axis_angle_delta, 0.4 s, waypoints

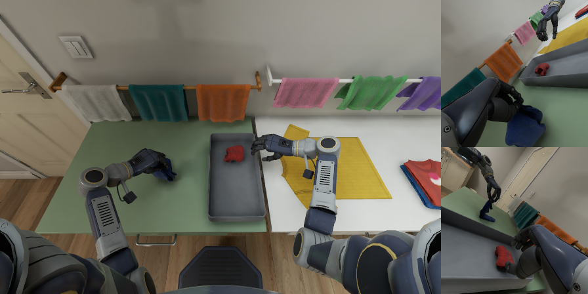R 486 -154 953, 17 44 -88, 33 82 47, 37, tips 15 21 124, 21 73 125, 4 73 125, -13 73 122, -28 76 109. L 443 223 942, 30 -26 -92, -70 60 -39, 0, tips 18 -48 121, 30 -54 125, 4 -54 125, -12 -49 122, -28 -51 109. Base. Head 0 55. Camera 105 0 1559, 57 0 -82, 0 -100 0

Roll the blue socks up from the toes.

right position: 0.0 0.0 0.0; rotation: -0.19 0.28 -0.94 0.2; gripper: 3.7; thumb: 0.0 0.0 0.0; index: 0.0 -0.2 0.0; middle: 0.0 0.0 0.0; ring: 0.0 0.0 0.0; little: 0.0 -0.1 0.0
left position: -3.2 -0.1 -3.2; rotation: -0.16 -0.23 0.96 5.5; thumb: 0.2 -2.5 -1.5; index: -1.1 1.8 -0.8; middle: 0.1 0.9 -0.5; ring: 0.0 0.0 0.0; little: 0.0 0.0 0.0
base: 0.0 0.0 0.0
